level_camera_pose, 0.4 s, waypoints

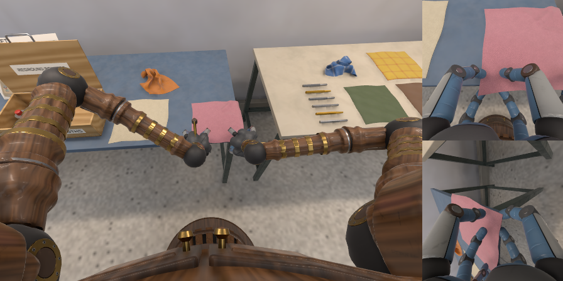R 142 784 484, -4 74 67, -68 47 -56, 48, tips 0 -35 177, 32 0 177, 0 32 176, -33 0 176. L -70 783 472, -4 74 67, 67 -47 57, 48, tips 0 35 178, 33 0 177, 0 -33 177, -32 0 177. Base. Camera 794, 0 86 52, 100 0 0
R535696371496574567432547444048t500500500i500500500m500500500r500500500 L483696368496574567567453557048t500500500i500500500m500500500r500500500 B500500500

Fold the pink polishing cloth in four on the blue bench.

R536695370496575567433547443042t500504501i496500502m500497503r503500503 L483695367496574567568453557044t500497502i500500502m501502502r503500502
